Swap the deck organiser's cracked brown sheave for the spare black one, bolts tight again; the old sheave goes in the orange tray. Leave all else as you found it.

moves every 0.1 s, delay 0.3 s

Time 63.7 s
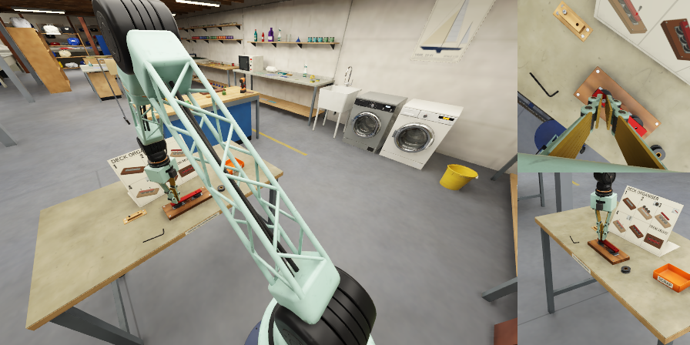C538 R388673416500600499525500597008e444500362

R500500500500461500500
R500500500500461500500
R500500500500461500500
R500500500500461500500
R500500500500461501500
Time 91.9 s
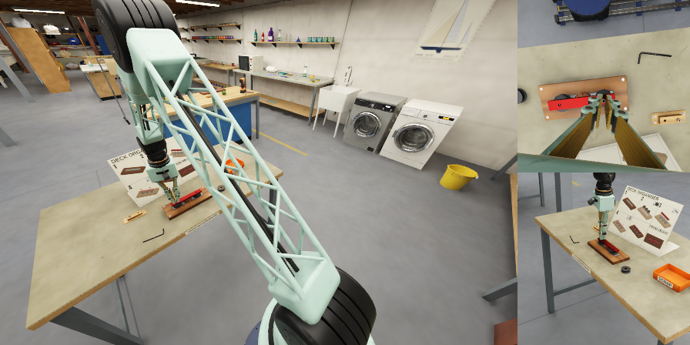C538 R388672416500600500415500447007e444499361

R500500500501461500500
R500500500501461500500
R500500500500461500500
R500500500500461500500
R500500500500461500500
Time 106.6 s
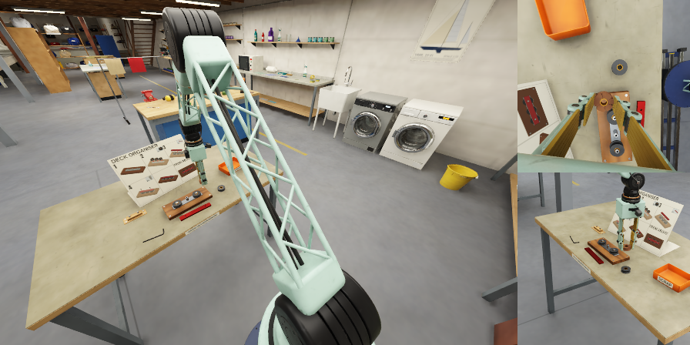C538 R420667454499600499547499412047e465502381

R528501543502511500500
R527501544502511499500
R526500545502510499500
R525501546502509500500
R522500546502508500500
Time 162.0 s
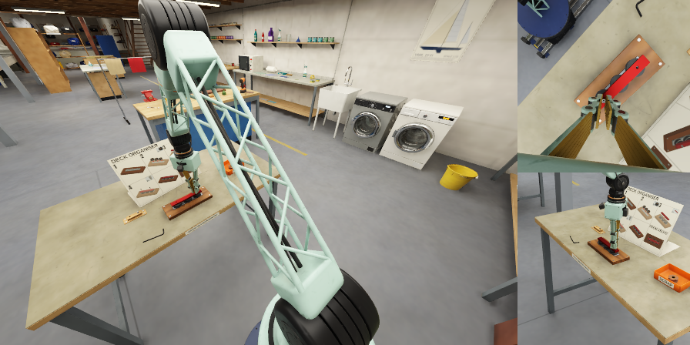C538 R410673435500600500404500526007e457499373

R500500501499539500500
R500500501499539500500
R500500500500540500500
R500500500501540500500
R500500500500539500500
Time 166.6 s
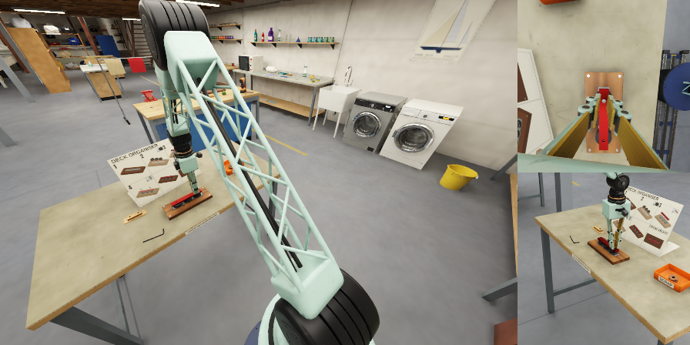C538 R410673435500600500563500422017e457500374

R500500500500461500500
R500500500500461500500
R500500500500469500500
R500500500500481500500
R501499500500491500500
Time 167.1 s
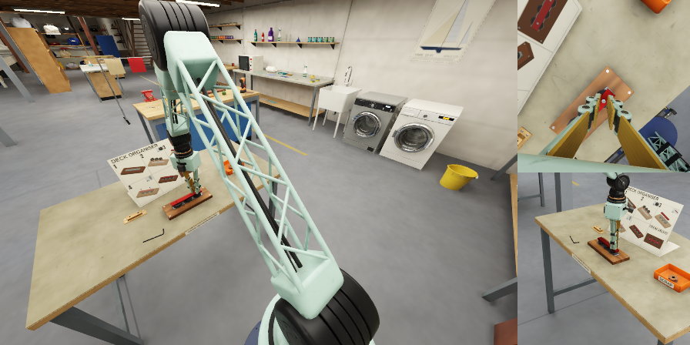C538 R410673435500600500599500487017e457500374

R500500500
hold
R500500500500500500483
hold
hold
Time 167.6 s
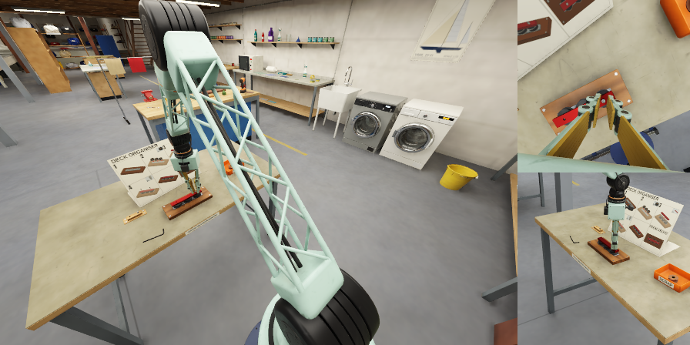C538 R410673435500600500599500513017e457500373

hold
hold
hold
R500500500500517500500
R500500500500534500500
R500500500500539500500
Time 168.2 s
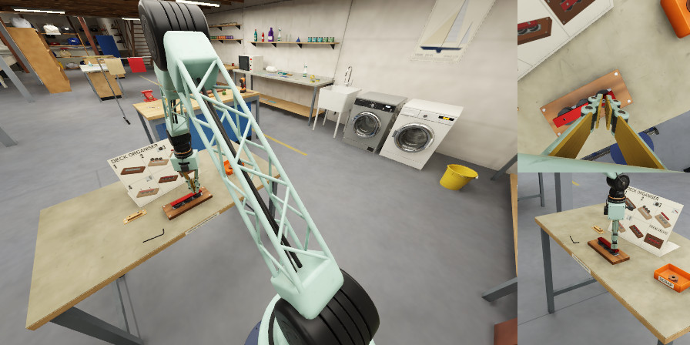C538 R410673435500600500599500513007e457500373

R500500500500539500500
R500500500500539500500
R500500500500539500500
R500500500500539500500
R500500500500539500500
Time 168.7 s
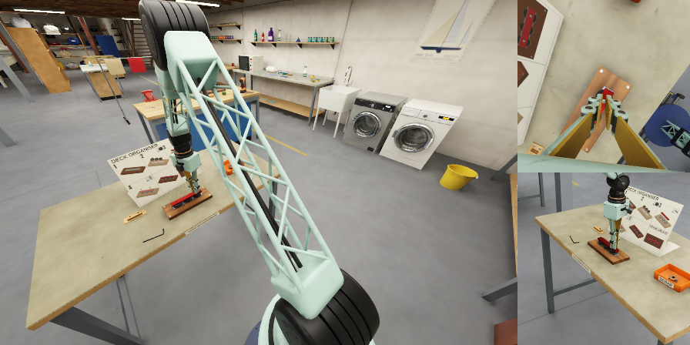C538 R410673435500600500588500452007e457500373

R500500500500539500500
R500500500500539500500
R500500500500539500500
R500500500500539500500
R500500500500539500500
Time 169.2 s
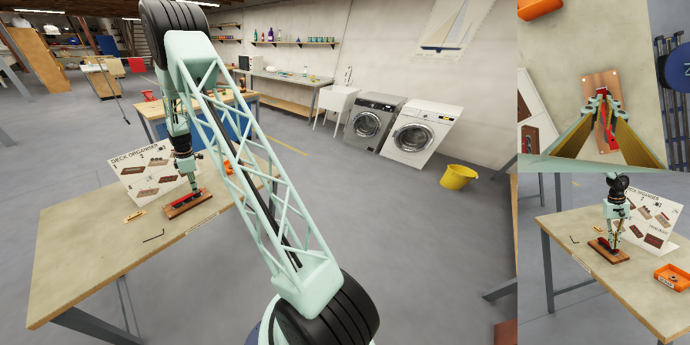C538 R410673435500600500530500405007e457500373

R500500500500539500500
R500500500500539500500
R500500500499539500500
R500500501499539500500
R500500501500540500500
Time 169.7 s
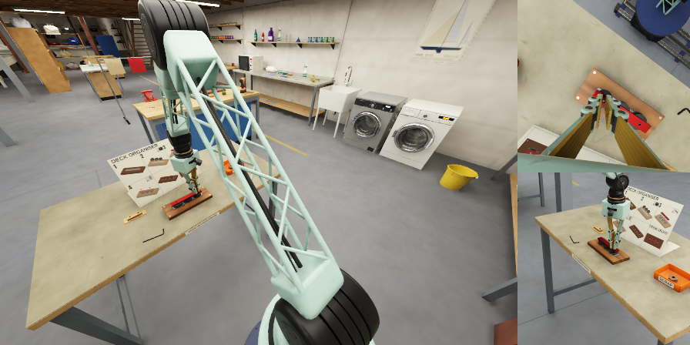C538 R410673435500600500456500410007e457499373

R500500500501539500500
R500500500501539500500
R500500501500539500500
R500500501499539500500
R500500501500539500500
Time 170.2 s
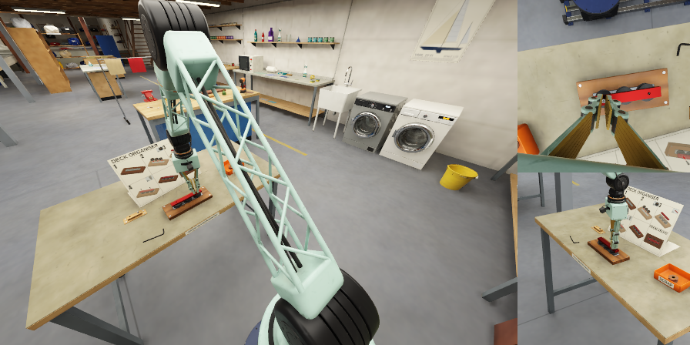C538 R410673435500600500406500465007e457500373

R500500501501539500500
R500500501501539500500
R500500501500539501500
R501500501500539501500
R501500501500540500500
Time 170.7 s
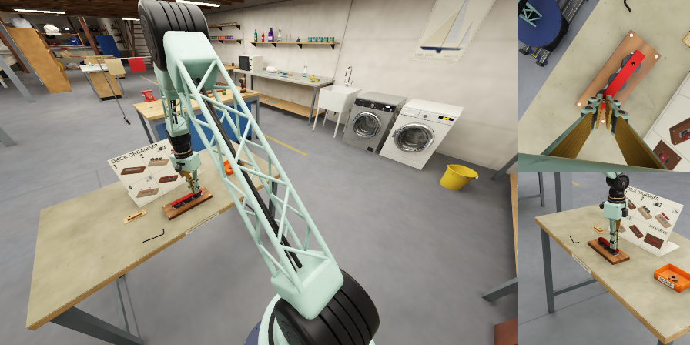C538 R410673435500600500408500539007e457500374

R501500501500539499500
R500500500500539499500
R501500500501539500500
R501500500501540500500
R501500500500540500500
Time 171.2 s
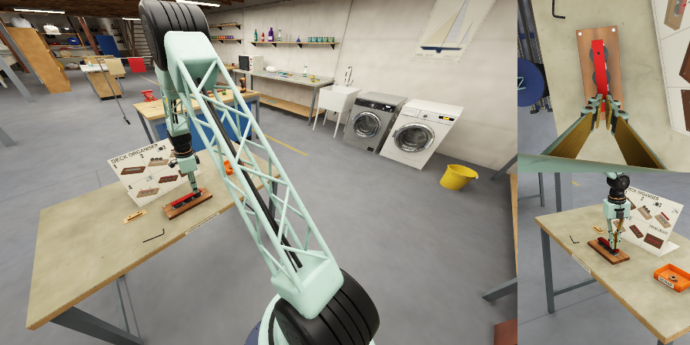C538 R410673435500600499459501591007e457500374

R500500500499540500500
R500500501500537500500
R500501501500531500500
R500501501500522500511
hold
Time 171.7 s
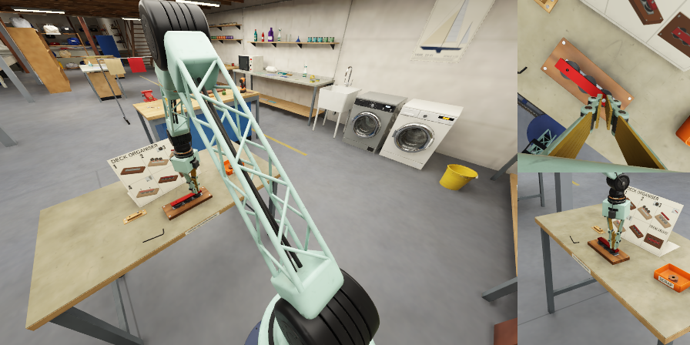C538 R410673435500600499533501594008e457500373

R500500500
hold
R500500500501500500500
hold
hold
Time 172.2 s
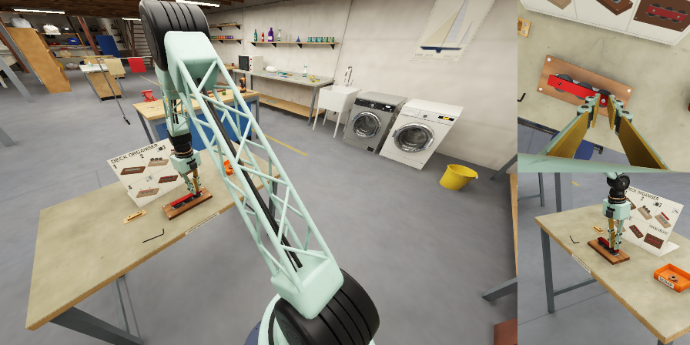C538 R410673435500600499557501582020e457500374

hold
R498490499500498500500
R494482497500493500500
R483485492500481500500
R472496488500469500500
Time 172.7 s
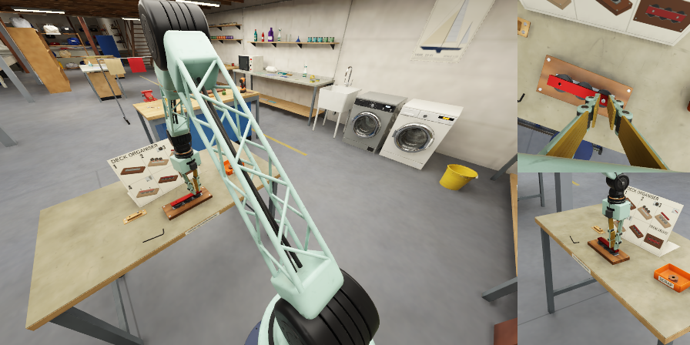C538 R410673435500600500557500583020e457499373

R466501485500464499500
R466500485500462499500
R465501485499462500500
R466501485499462501500
R466500486500462501500
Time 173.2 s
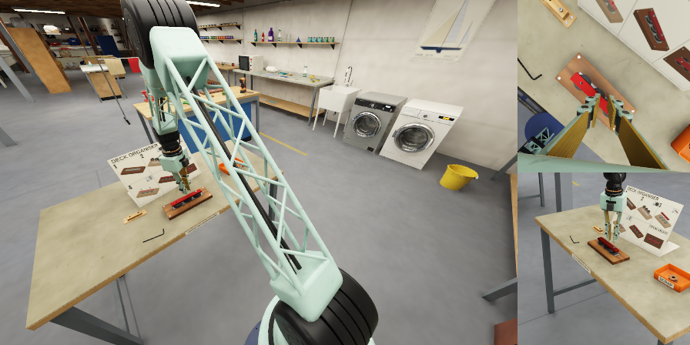C538 R397668430500600501511499599020e452498368

R465499485500462501500
R466500485500463501500
R466500485500463501500
R466501485499463501500
R465501486499463501500
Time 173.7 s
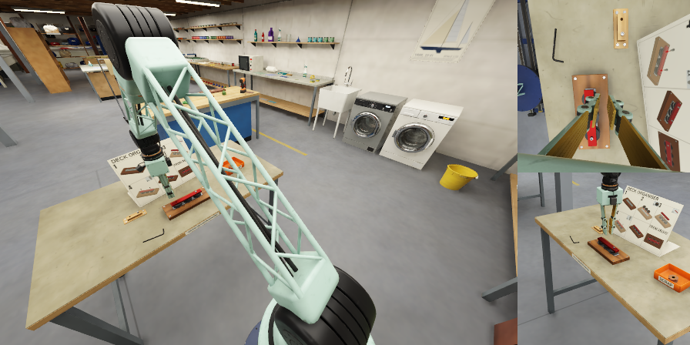C538 R378668421501600500441500581020e441502362

R465500486500462501500
R466500485500462501500
R466500485500462502500
R467500486500463502500
R467501485500463501500
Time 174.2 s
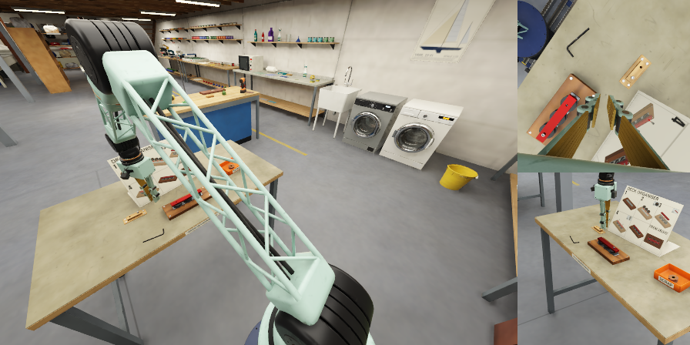C538 R359668413501600500402501521020e431508357

R467503486500464501500
R474508489500471501500
R482514492500480501500
R491518496500490501500
R496517499
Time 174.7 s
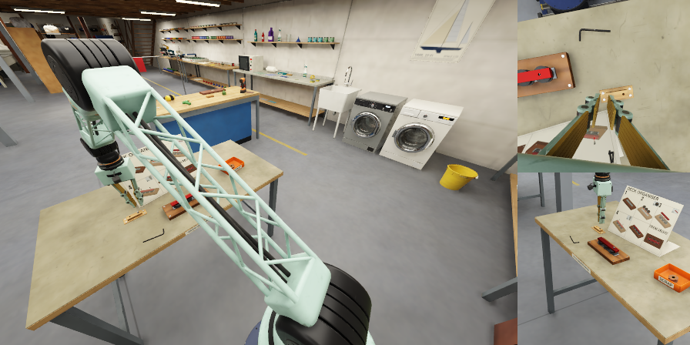C538 R341668405501600500412501453020e421515351

R500512500
R500507500
R500502500
hold
R500500500
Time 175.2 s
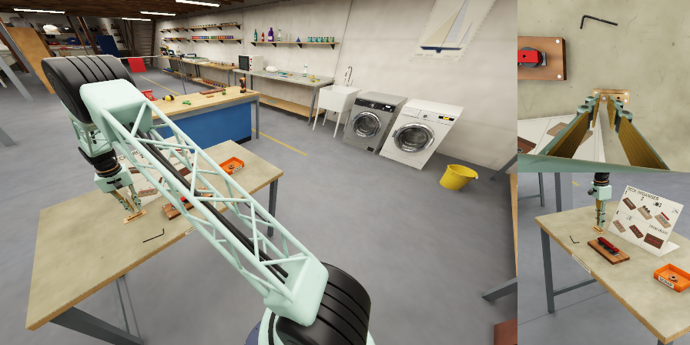C538 R338677404501600500419501442020e416521351

hold
hold
hold
R499505500
R499511500
R499513500
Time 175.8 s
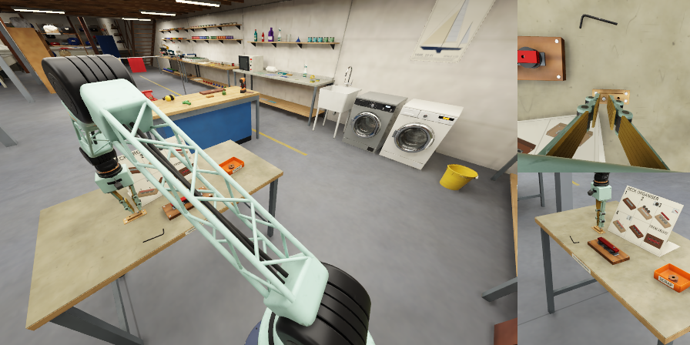C538 R338677404500600500419500442020e416521351

R500510500
R500506500
hold
hold
R501500500500500500480
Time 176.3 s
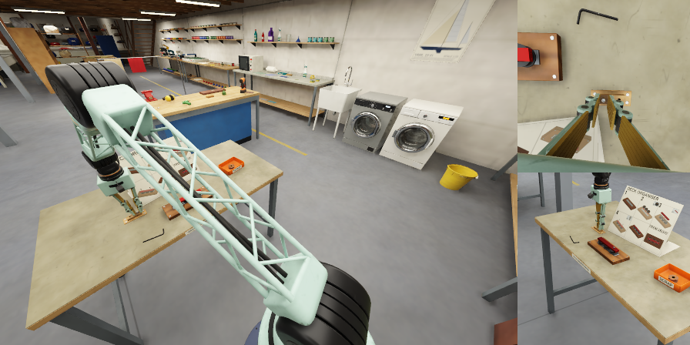C538 R337682404500600500419500442020e415524352

hold
R500500500
hold
hold
hold
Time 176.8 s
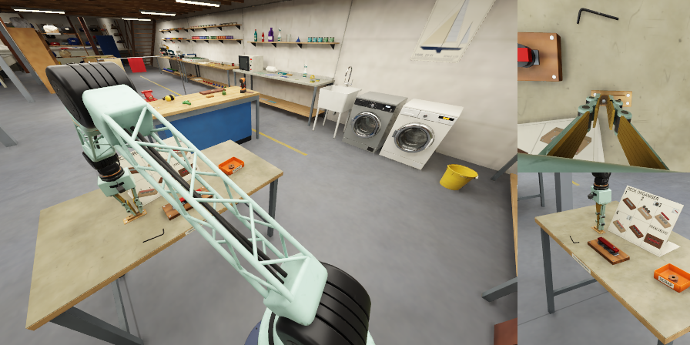C538 R338682404500600500419500442011e415524352

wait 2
R500489500
R501477500
R505468501
R509469502499498500500
R512477502499486499500
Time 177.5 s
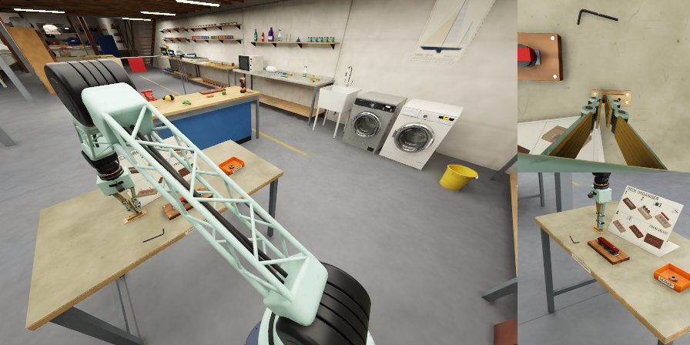C538 R338679404500600500419500442007e415523352

R513486503499474499500
R515494504500468499500
R519495505500465499500
R521496505500464500500
R522499506499464499500
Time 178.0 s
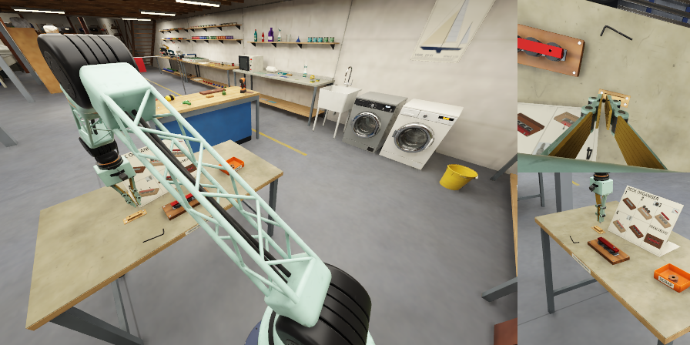C538 R343667405500600500437500422007e422513350

R523500505499464499500
R523500505500464499500
R523499506500464499500
R523500505500464499500
R523500505500464499500
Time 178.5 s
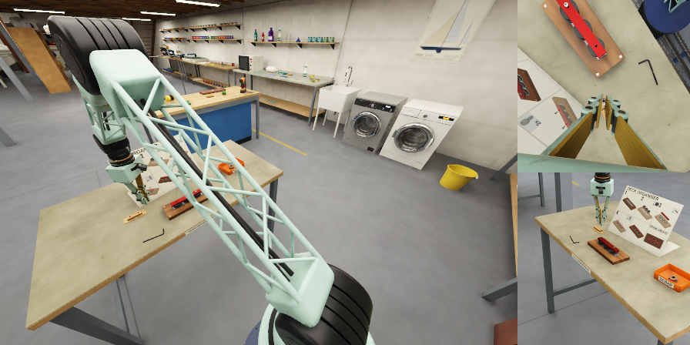C538 R355666408499600500501500400007e428507353

R523500506500464500500
R523500505500464499500
R523500505500464499500
R523500505500464499500
R524500506500464499500
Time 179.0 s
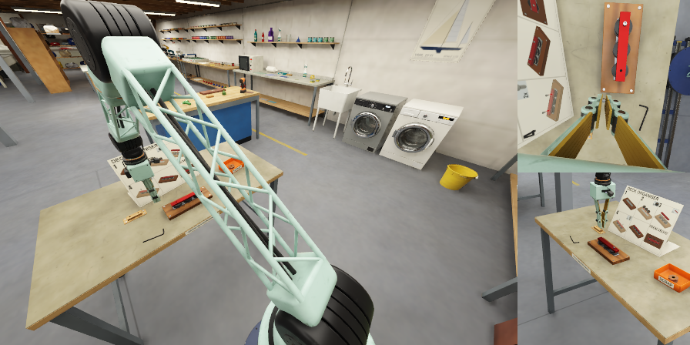C538 R368666411499600500566500425007e435502355

R523500505500464499500
R523499505500464499500
R522500505500465499500
R520501505500468500500
R513505504500479500500
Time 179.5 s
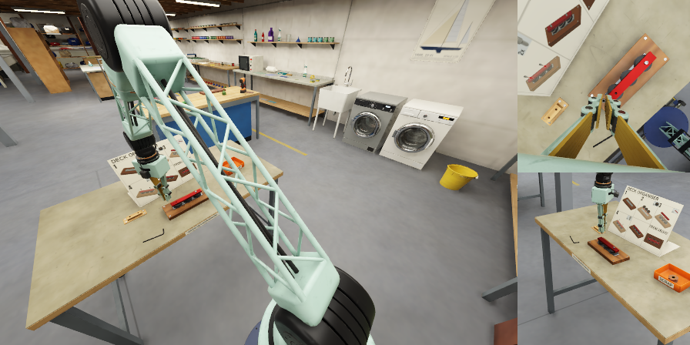C538 R380666414500600500599500485007e442498357

R507509502500490499500
R503508500500496498500
R502504500500498499500
hold
R500501500
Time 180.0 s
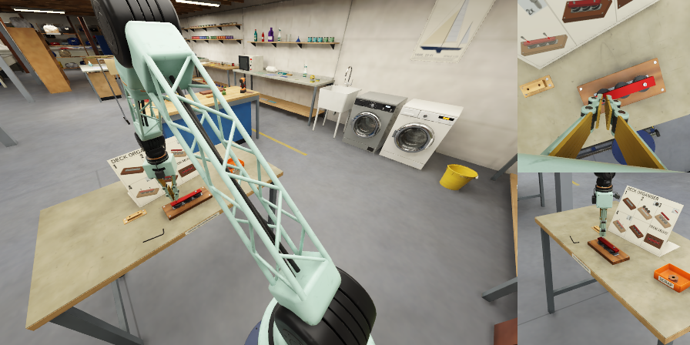C538 R388668416500600500597500525007e446496360

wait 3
R499501499
R499502499
R500504500
R500505500500499501500
R500505500
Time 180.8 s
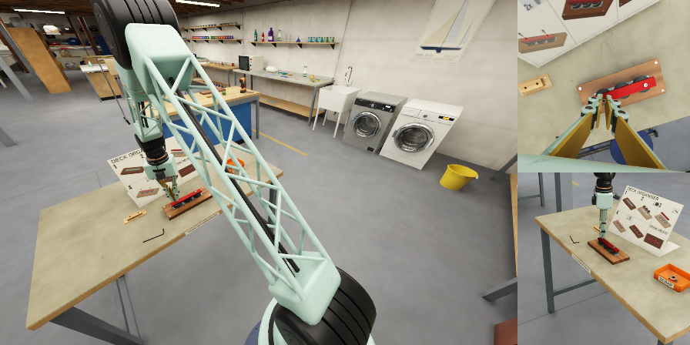C538 R388669415500600500596500526007e445497360

R500505500
R500505500
R500505500
hold
hold
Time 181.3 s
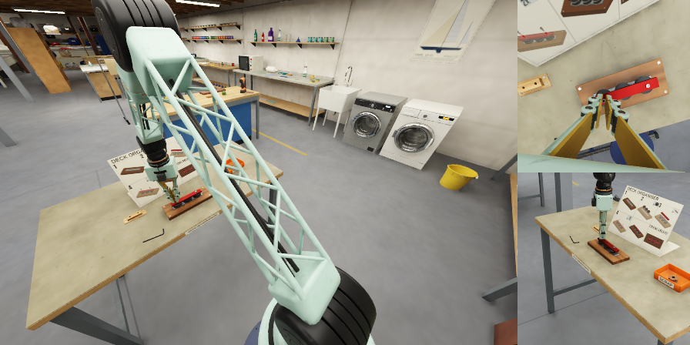C538 R388672415500600500596500527007e444498361

R500501500500517500500
R500501500500534500500
R500500500500540500500
R500500500500540500500
R500500500500540500500
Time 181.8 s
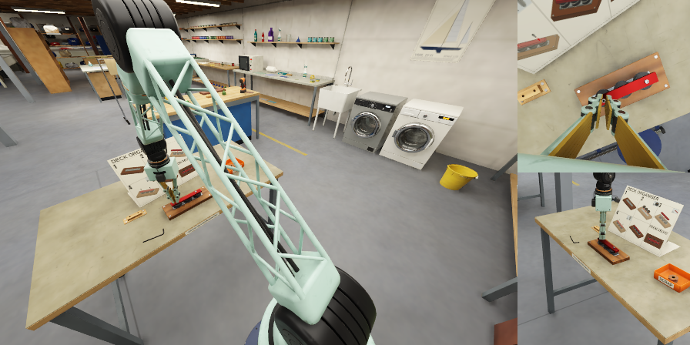C538 R388672416500600500600500510007e444499361

R500500500500539500500
R500500500499539500500
R500500500499539500500
R500500500500539500500
R500500500500539499500
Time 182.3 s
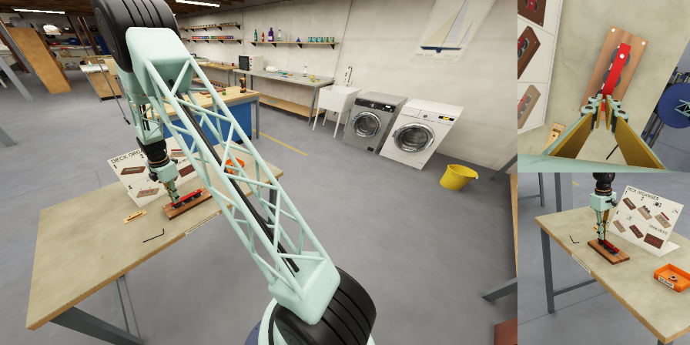C538 R388672416500600500578501438007e444499361

R500500500500539500500
R500500500499539500500
R500500500500540500500
R500500500500539500500
R500500500500539500500
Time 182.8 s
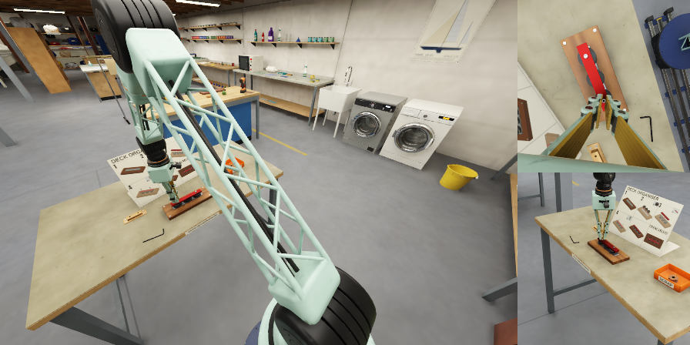C538 R388672416500600500515500401007e444499361

R500500500500539500500
R500500500499539500500
R500500500500539500500
R500500500500540500500
R500500500500540500500
